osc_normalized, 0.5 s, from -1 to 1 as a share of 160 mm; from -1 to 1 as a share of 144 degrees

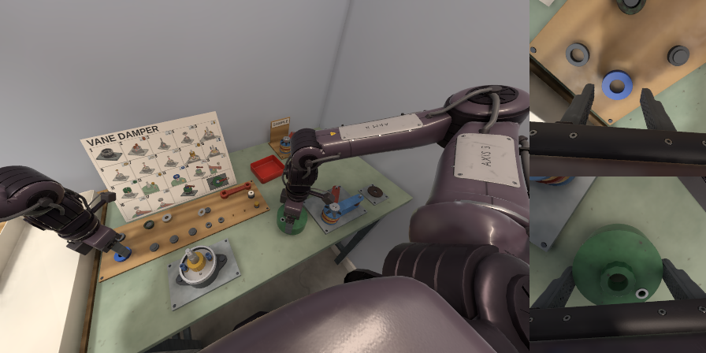R 373 -258 43, -1 0 -100, -72 70 1, 103. L 504 270 44, 0 0 -100, -70 -72 0, 57. Base. Camera 129 -36 571, 62 -30 -73, -44 -90 0

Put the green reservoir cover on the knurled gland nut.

[-0.018, 0.241, 0.344, 0.000, -0.001, 0.162, -0.69, 0.000, 0.000, 0.000, 0.000, 0.000, 0.000, -0.04, 0.000, 0.000, 0.000]
